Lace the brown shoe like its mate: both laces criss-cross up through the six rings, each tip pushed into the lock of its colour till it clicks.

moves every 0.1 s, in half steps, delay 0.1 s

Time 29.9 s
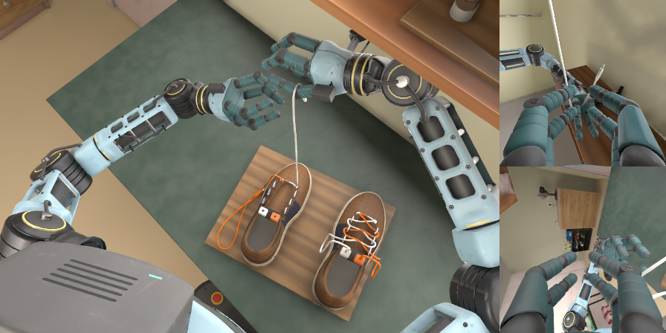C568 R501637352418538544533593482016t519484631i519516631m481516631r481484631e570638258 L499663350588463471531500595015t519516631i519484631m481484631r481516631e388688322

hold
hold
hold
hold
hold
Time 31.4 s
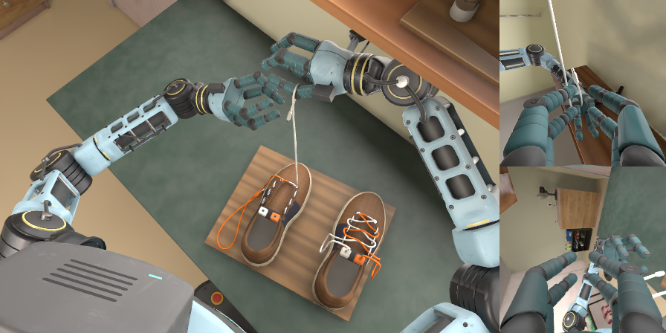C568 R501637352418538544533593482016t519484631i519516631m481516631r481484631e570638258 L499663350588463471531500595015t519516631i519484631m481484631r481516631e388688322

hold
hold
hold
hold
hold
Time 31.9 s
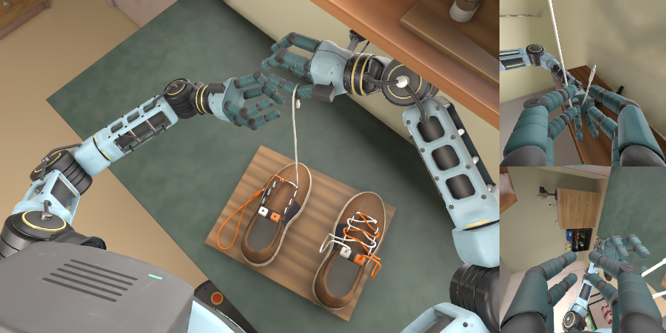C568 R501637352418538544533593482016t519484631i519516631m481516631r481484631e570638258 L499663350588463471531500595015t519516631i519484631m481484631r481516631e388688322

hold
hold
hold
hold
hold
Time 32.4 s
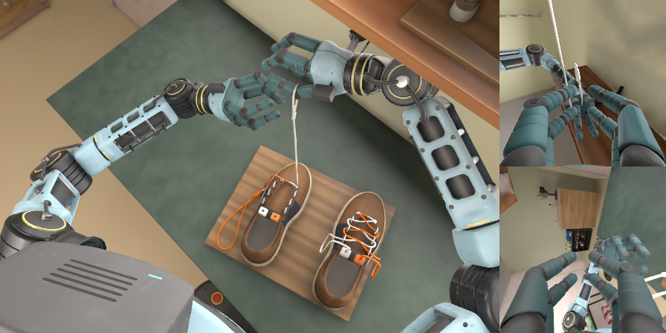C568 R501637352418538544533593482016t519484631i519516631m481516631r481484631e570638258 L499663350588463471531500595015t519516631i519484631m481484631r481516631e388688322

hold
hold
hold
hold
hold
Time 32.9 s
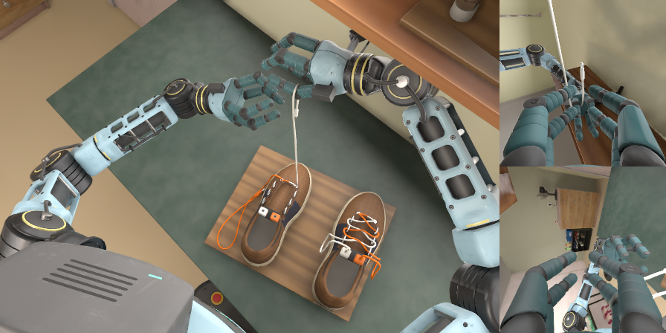C568 R501637352418538544533593482016t519484631i519516631m481516631r481484631e570638258 L499663350588463471531500595015t519516631i519484631m481484631r481516631e388688322

hold
hold
hold
hold
L510496494498500499500
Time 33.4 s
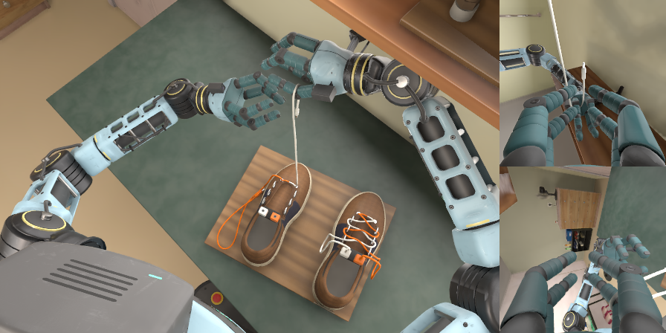C568 R501637352418538544533593482016t519484631i519516631m481516631r481484631e570638258 L499663350588463471531500595015t519516631i519484631m481484631r481516631e388688322

L520492493
L532490490497500497500
L538486487497500497500
L537486487
L533486486498500499500
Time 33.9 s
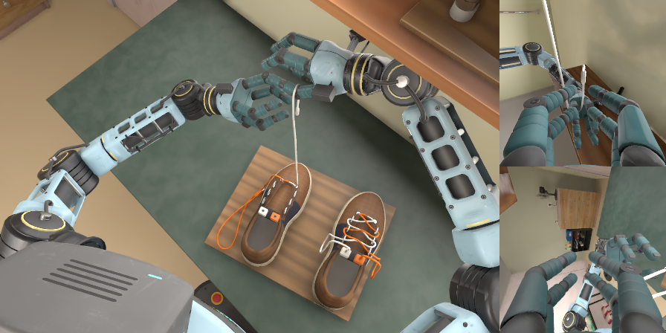C568 R501637352418538544533593482016t519484631i519516631m481516631r481484631e570638258 L504662349588461472531501595015t519516631i519484631m481484631r481516631e391689322

L523490490
L517490492
L510494494
hold
hold
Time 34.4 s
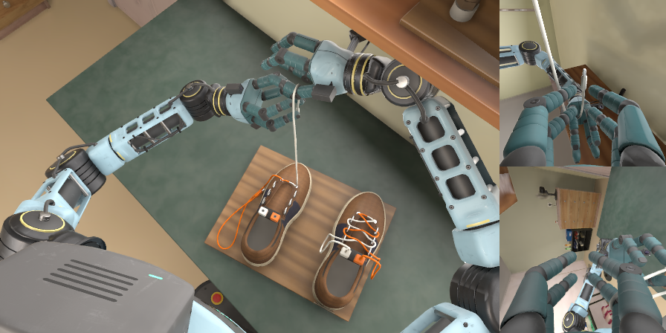C568 R501637352418538544533593482016t519484631i519516631m481516631r481484631e570638258 L508660348588461472531502595015t519516631i519484631m481484631r481516631e395689323

Lt500495500i500505500m500505500r500495500
hold
Lt500495500i500505500m500505500r500495500
Lt500495500i500505500m500505500r500495500
Lt500495500i500505500m500505500r500495500
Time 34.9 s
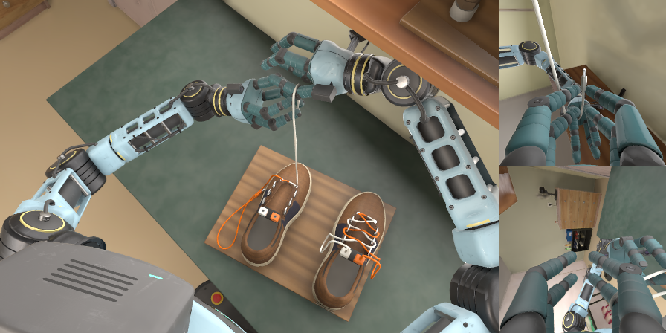C568 R501637352418538544533593482016t519484631i519516631m481516631r481484631e570638258 L508660347588461472531502595005t519510631i519489631m481489631r481511631e395689323

Lt500495500i500505500m500505500r500495500
Lt500499500i500501500m500505500r500495500
Lm500505500r500495500
Lt500500499m500506500r500494500
Lt500497499i500503499m500505499r500495499
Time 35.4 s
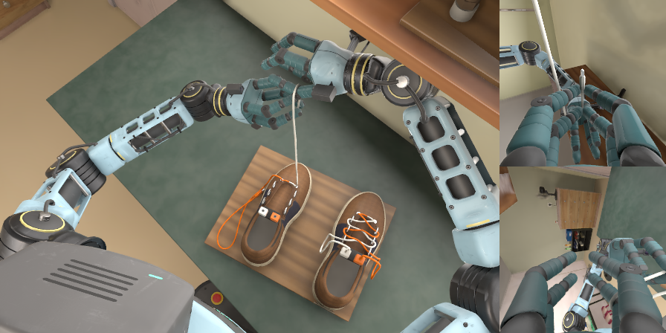C568 R501637352418538544533593482016t519484631i519516631m481516631r481484631e570638258 L508660347588461472531502595002t519508632i519490632m481493632r481507632e395689323

Lt500494498i500508497m500507496r500493496
hold
Lm500507496
Lt500495498
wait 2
R502502492504496499500t500505500i500495500m500495500r500505500 L497502495500502506500
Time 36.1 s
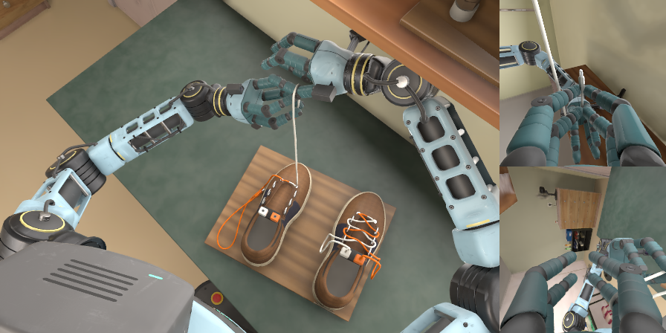C568 R501637352418538544533593482016t519484631i519516631m481516631r481484631e570638258 L508660347588461472531502595000t519507632i519491632m481494632r481506631e395689323

R507508487509490496500 L496504491501504513500
R516516477515480490500t500505500i500495500m500495500r500505500 L493510486500508525500
R523526469523472483500t500505500i500495500m500495500r500505500 L493516480500512537500
R531536461529464477500t500505500i500495500m500495500r500505500 L492524475502516548500t500494498i500508497m500508497r500492497
R536546456534458474500t500505500i500495500m500495500r500505500 L491528473502520556500i500509496m500509496r500491496
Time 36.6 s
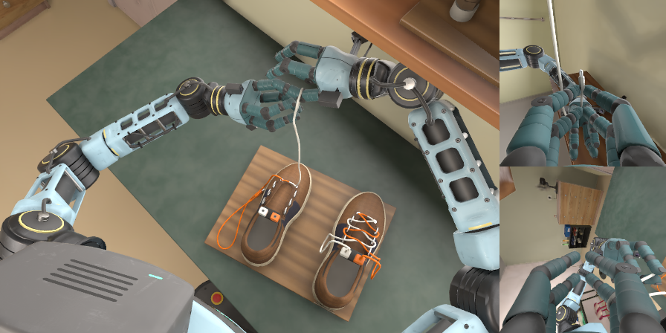C568 R503639349417538539539592492004t519490631i519510631m481511631r481489631e571640257 L508662346591471469534506594000t519507632i519491632m481494632r481506631e391685326

R541554455536454472500t500506500i500495500m500495500r500505500 L491532473503520561500t500493497i500510496r500490496
R543560455536454472500t500506500i500495500m500495500r500505500 L492536475502520563500i500511495m500510495r500489495
R540566457536454472500t500506500i500494500m500494500r500506500 L496538476503520561500t500492497i500512495m500511495
R540568459534456474500t500505499i500492499m500493499r500507499 L498540477501518558500m500512495r500488495
R541572463534458474500t500507497i500491496m500492497r500508497e504518491 L500542477502518556500
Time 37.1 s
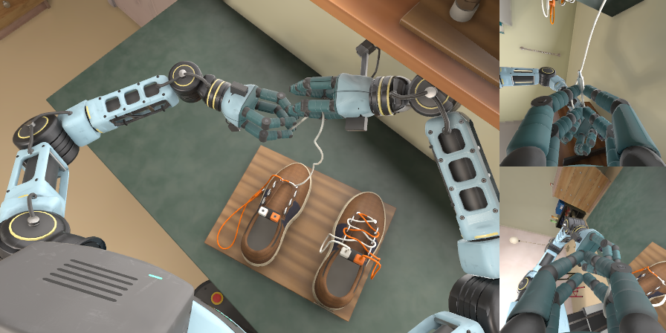C568 R511650341415547525552581527000t519495633i519508633m481507632r481493632e573646254 L507669340590508456542520589000t518506631i519491632m481494632r481506631e387669334

R540576465531460475500i500490496m500491496r500509496e504516491 L502542478502516554500
R537578468531460475500t500507497 L506546479503516552500
R535578470529462477500t500507497i500490496 L509546480503516550500t500492496m500512494
R534582472528464479500 L511550482504516549500
R534584474526466478500 L513552483502514546500
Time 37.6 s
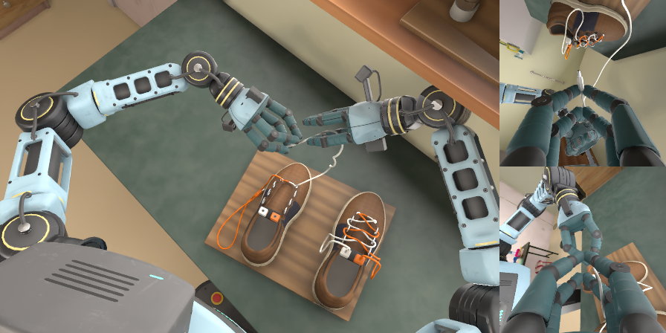C568 R519666334419557513553562558000t519496633i519507633m481506633r481494633e574650252 L507679336575539447542534584000t518506632i519491632m481494632r481506632e394661340

R531586475526468480500 L513556483503514544500
R528586479524470481500 L515560483502514540500
R524588479521472483500 L514564485502512538500
R524590481519474482500 L514568485502510533500
R521592483519476484500 L514572487502510532500
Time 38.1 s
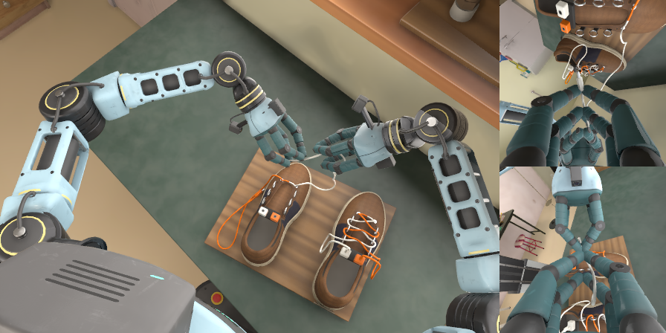C568 R525683329425566506545544578000t519496633i519507633m481506633r481494633e574655250 L510691333555559441539545580000t518506631i519491632m481494632r481506632e406657342

R518594486516480486500 L514574487501508527500
R516594488516482488500e496522499 L513580489502508523500
R513596489513484489500 L511582490501506521500
R511590490510488492500 L508582492502504517500
R506584491508492494500 L504578493503504513500
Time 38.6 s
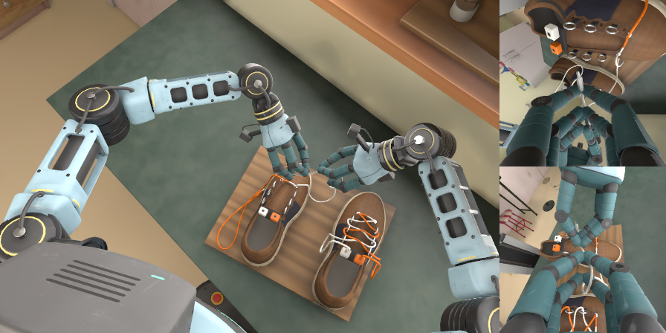C568 R530703327430572504536530588000t519496633i519507633m481506633r481494633e574660248 L512707331539568438534552578000t518506631i519491632m481494632r481506632e418660341

R503572495 L502568494
R499562496503496497500 L501558498
R499548498 L499548498501500502500
R499540498 L499538498
R499528498 L497528497
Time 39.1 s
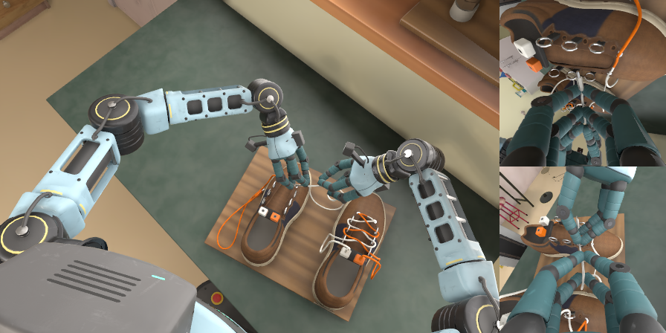C568 R531717326432573503533526591000t519496633i519507633m481506633r481494633e572665248 L513721330533571438533553578000t518506631i519491632m481494632r481506632e424664339

R499518498 L499518498
L498510499
hold
hold
hold
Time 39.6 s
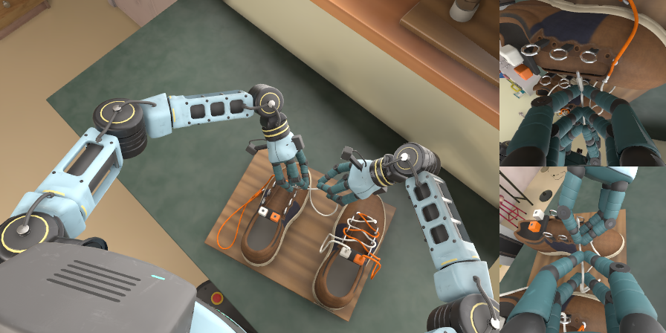C568 R531721326432574503533526591000t519496633i519507633m481506633r481494633e571667249 L513725330533571438532553578000t518506631i519491632m481494632r481506632e425666338

hold
hold
R499500498
L496498499
hold
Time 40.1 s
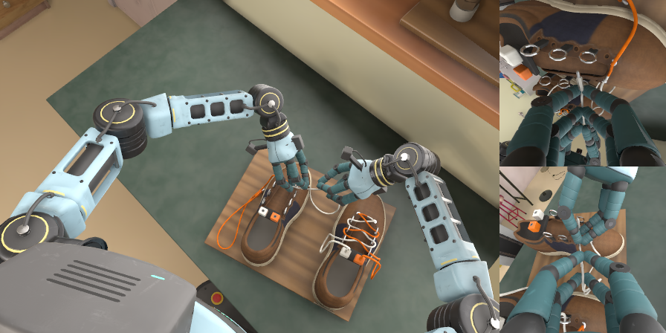C568 R531721326432574503533526591000t519496633i519507633m481506633r481494633e571667249 L513725330533571438532553578000t518506631i519491632m481494632r481506632e425666338

hold
hold
hold
hold
hold
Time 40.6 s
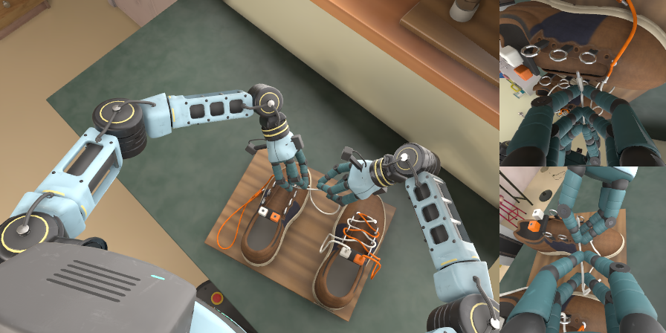C568 R531721326432574503533526591000t519496633i519507633m481506633r481494633e571667249 L513725331533571438532553578000t518506631i519491632m481494632r481506632e425666338

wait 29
Lt500495498i500510496m500509496r500491496
Lt500496498i500508497m500507497r500493497
hold
hold
hold
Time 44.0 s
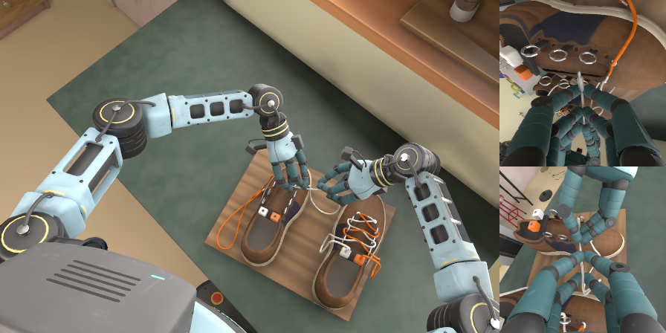C568 R531721326432574503533526591000t519496633i519507633m481506633r481494633e571667249 L513725331533571438532553578000t518507631i519491632m481494632r481506632e425666338

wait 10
R498502499 L498504499503496497500
R496504501 L497510503507492496500
R495510503 L497516505510488494500
R493512504 L496520507512486493500
R493510504 L495516505510488494500
R493506502 L495510503
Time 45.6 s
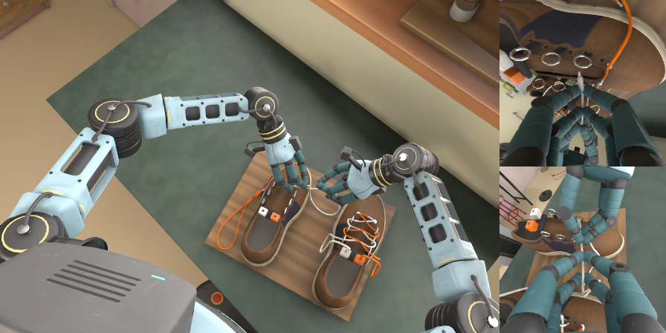C568 R531723327432574503533526591000t519496633i519507633m481506633r481494633e570667249 L513727332538573443529549582000t518507631i519491632m481494632r481506632e422667339

R494502500 L491504502
R490502499 L487502501
R483502502 L484500500
R477502502 L477500500
R472502503 L473500501
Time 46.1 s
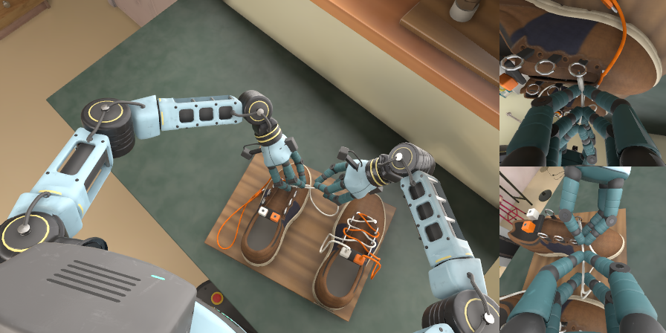C568 R529724327432574503533526591000t519496633i519507633m481506633r481494633e570668250 L512729332541574447527546585000t518507631i519491632m481494632r481506632e418667339

R472502503 L470502503
R474502504 L473502501
R481500503 L479502501
R487500501 L485500500
hold
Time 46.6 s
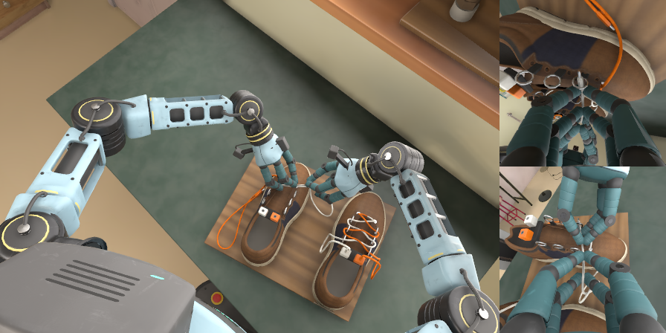C568 R524725328433574503533526591000t519496633i519507633m481506633r481494633e569669252 L507729333541574447527546585000t518507631i519491632m481494632r481506632e414667340

hold
hold
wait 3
Lt500496498i500506497m500505497r500494497
Lt500501499i500502498m500500498r500500498
Lt500505499i500497499m500495499r500505499
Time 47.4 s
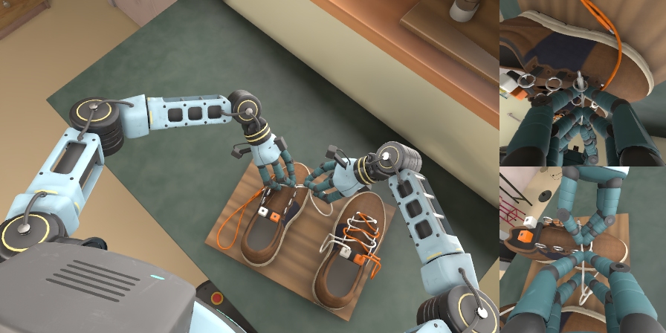C568 R524725329432574503533526591000t519496633i519507633m481506633r481494633e568669252 L506729333541574446527546584000t518507631i519491632m481494632r481506632e413667340

Lt500506500i500496500m500494500r500507500
Lt500505500i500496500
hold
Lt500501500i500499500
hold
